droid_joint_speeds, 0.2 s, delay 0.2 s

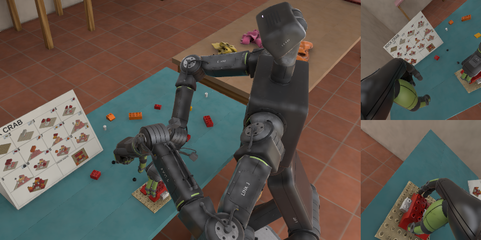R joints 74 6 -117 93 -143 35 -126, 370 130 48, 1 0 -100, 42 91 1, 71, tips 15 3 125, 24 88 125, 7 88 125, -10 41 57, -22 41 52. L joints 58 82 -43 128 84 -70 20, 401 288 335, 0 0 -100, -90 44 0, 22, tips 15 -21 124, 15 -73 125, 6 -44 74, -10 -40 66, -22 -40 59. Torso joints 476. Base. Camera 93 977 1164, 18 -74 -65, -96 -27 4

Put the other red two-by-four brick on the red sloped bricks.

[0.12, 0.02, 0.04, 0.13, 0.10, 0.07, 0.00, 0.24, 0.000, 0.000, 0.000, 0.000, 0.000, 0.000, 0.000, 0.000, 0.000, 0.001, -0.005, 0.000, 0.000, 0.000, 0.000, 0.00, 0.00, 0.00, 0.00, 0.00, 0.00, 0.00, 0.76, 0.000, 0.000, 0.000, 0.000, 0.000, 0.000, 0.000, 0.000, 0.000, 0.000, 0.000, 0.000, 0.000, 0.000, 0.000, 0.000, 0.000, 0.000, 0.00]
